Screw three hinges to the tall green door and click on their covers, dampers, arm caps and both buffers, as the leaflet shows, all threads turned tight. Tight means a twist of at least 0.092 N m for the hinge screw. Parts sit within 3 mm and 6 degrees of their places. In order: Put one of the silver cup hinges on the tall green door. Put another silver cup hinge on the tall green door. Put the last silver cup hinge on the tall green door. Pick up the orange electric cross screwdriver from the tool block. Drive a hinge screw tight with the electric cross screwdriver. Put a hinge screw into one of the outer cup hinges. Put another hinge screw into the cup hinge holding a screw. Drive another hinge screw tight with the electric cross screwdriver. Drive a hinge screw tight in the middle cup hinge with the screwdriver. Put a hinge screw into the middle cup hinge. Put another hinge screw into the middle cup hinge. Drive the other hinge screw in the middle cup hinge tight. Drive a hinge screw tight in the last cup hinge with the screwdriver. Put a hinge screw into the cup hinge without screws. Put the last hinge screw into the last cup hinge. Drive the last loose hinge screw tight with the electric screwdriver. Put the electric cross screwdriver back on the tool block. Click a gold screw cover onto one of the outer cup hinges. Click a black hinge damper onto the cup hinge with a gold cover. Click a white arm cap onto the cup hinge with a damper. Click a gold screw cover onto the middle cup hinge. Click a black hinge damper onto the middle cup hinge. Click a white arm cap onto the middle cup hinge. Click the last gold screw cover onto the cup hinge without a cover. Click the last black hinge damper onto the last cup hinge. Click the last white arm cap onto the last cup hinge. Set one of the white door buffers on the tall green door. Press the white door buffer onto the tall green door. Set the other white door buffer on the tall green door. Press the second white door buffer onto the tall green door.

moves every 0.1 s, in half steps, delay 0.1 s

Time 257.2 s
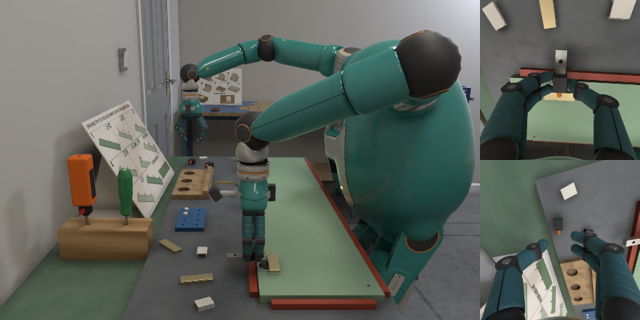C516 R454587622500600500599500484034t500474645i512525647m488525647e523506641 L506598433500600497498503600020t500519645i512481647m488481647e565508400

hold
L500502500t500502500i500498500m500498500
Lt500502500
hold
hold
Lt500501500
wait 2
L500482500t500499500i500501500m500501500
L497464497t500491498i500507498m500507498
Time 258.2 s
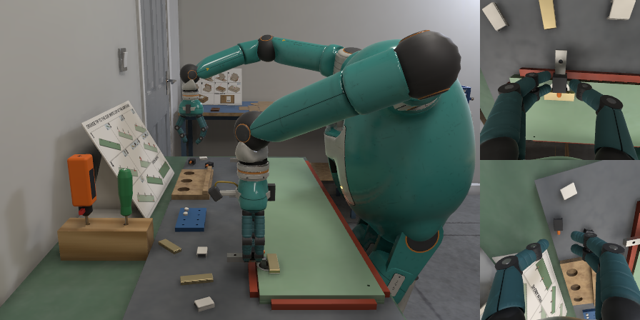C516 R454587622500600500599500484034t500474645i512525647m488525647e523506641 L506598433500600497498503600028t500523645i512478647m488478647e565509400

L487454481500492500500t500497500i500504500m500504500e507478502
L474454463502480499500t500493498i500507498m500507498
L456468444502470499500t500483493i500514495m500514495
L446490428502462499500t500497499i500503499m500503499
L443510425502460499500t500505503i500496502m500496502
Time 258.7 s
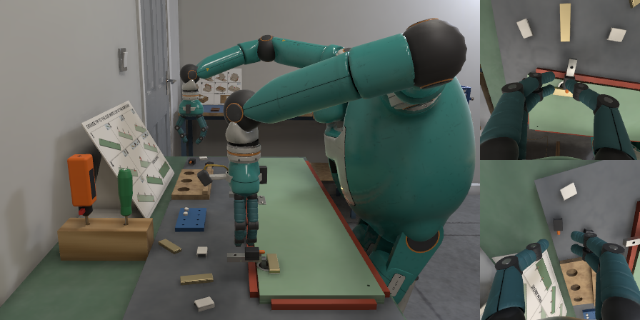C516 R454587622500600500599500484034t500474645i512525647m488525647e523506641 L500587426500600498485502599010t500514643i512486645m488487645e566505401

L443520427501462502500
L451532435501466502500
L461542446501472502500
L476544468499484503500t500501500
L491536486498494501500
